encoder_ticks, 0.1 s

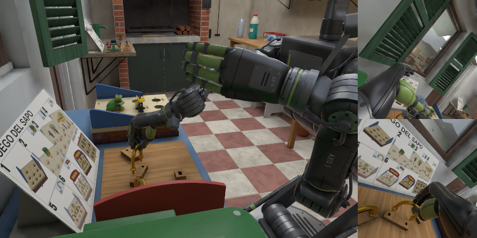R joints 74 -3 -78 63 13 -91 86, 644 23 118, 30 -14 -94, 86 -38 33, 6, tips 15 35 125, 21 56 126, 4 57 125, -13 50 122, -28 52 109. L joints 43 21 28 108 80 -82 48, 493 267 430, 19 -98 -5, -94 -17 -29, 96, tips 15 12 123, 21 -106 124, 4 -106 125, -13 -107 122, -28 -104 102. Torso joints 306. Base. Camera 660 710 518, -19 -89 -41, -98 21 1
2884,2010,1160,2770,2198,1014,3025,6,15,35,125,21,56,126,4,57,125,-13,50,122,-28,52,109,2540,2284,2367,3278,2955,1110,2599,96,15,12,123,21,-106,124,4,-106,125,-13,-107,122,-28,-104,102,306,0,0,2048

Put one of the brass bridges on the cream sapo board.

2907,2014,1148,2778,2227,1009,3031,0,15,43,122,20,52,124,4,55,124,-13,50,122,-27,52,109,2538,2283,2368,3278,2956,1110,2597,96,15,12,123,21,-106,124,4,-106,125,-13,-107,122,-28,-104,102,307,0,0,2048
